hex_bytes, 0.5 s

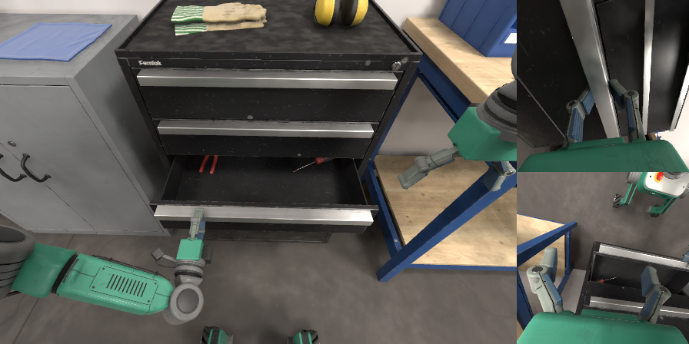R 304 317 241, 0 100 0, -100 0 3, 116. L -158 582 340, 3 -1 100, 0 -100 -1, 21. Base. Head 2 49. Camera 702, 0 76 65, 100 0 0

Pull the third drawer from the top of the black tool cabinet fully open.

8008008008008008000007FD7FF2AB800800800FEF800800800800800
